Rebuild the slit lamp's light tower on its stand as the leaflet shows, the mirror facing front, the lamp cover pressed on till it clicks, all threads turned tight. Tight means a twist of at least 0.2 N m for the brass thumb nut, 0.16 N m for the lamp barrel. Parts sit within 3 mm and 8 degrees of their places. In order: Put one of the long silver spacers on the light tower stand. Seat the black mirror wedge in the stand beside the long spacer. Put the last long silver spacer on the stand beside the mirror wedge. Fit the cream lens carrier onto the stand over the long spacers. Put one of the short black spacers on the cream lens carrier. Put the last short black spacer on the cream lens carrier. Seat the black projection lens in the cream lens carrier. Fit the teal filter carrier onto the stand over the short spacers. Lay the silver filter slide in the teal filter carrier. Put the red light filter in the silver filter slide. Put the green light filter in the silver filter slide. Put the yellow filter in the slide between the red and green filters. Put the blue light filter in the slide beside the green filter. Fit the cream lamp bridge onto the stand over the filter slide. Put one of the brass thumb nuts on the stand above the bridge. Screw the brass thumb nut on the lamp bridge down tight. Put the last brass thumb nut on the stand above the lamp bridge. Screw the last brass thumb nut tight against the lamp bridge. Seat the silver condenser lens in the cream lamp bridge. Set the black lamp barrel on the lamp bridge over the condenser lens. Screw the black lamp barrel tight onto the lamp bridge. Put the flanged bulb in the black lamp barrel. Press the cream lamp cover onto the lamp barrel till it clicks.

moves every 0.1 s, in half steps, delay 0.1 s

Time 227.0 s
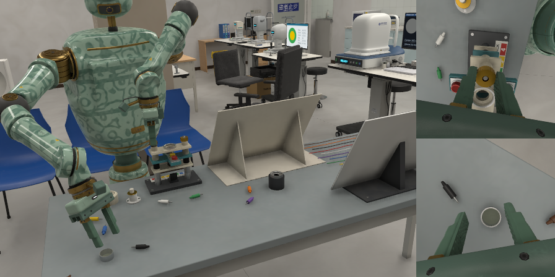C520 R426637447531594484454500411052e358559499 L447607543499600500480500598025e481505586

hold
hold
L503506503500550498500
R500498500 L503506503500600498500e554550498
L503506503500624500500
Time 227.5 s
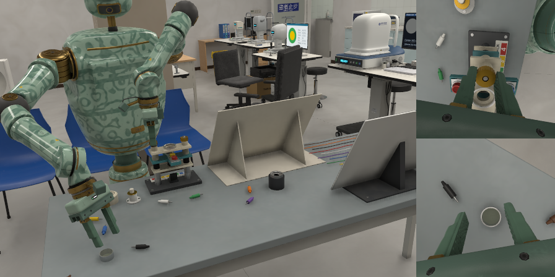C520 R426637447531594484454500411052e358559499 L447607543500600500491500600025e482506586

L503506503500626502500
L504506501500626502500
L502506500498626500500
L502506500498626500500
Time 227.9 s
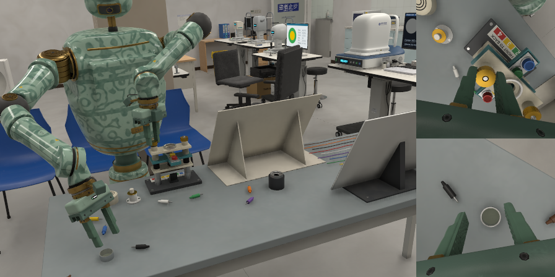C520 R426637447531594484454500411052e358559499 L447607543500600500571500570025e493517586

L502506500500624500500
L502506500500626500500
L502506500500626502500
L502506500500626502500
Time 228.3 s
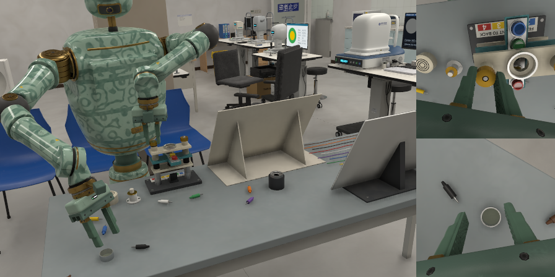C520 R426637447531594484454500411052e358559499 L447608543500600500599500489025e498526587

L502504500498626500500
L502504500498626500500
L500504500500626500500
L500504500500626500500
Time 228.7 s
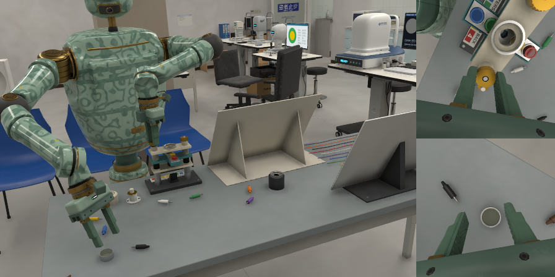C520 R426637447531594484454500411052e358559499 L448608543500600500545500411025e502537588

L500504502498626502500
L500504502498624502500
L500504502500626500500
L500504502500626500500
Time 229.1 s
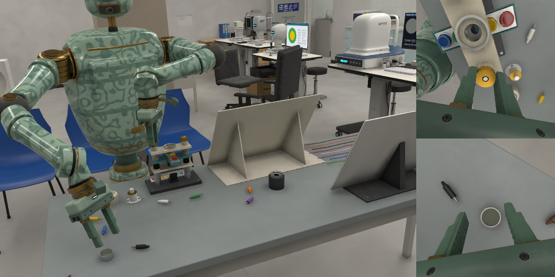C520 R426637447531594484454500411052e358559499 L448608543500600500469500405025e503544588

L502504502498626502500
L502504502498626502500
L502504502500626500500
L502504502500626500500
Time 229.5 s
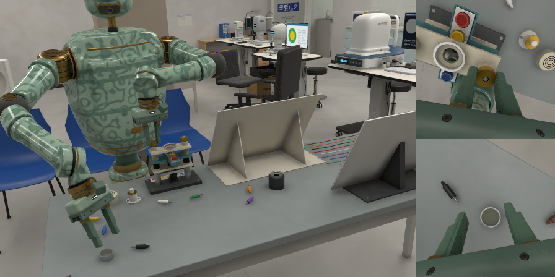C520 R426637447531594484454500411052e358559499 L447608543500600500407500464025e503551589

L502504502498626500500
L502504502498626500500
L502504502500618500500e492544508
L502504502500576500500
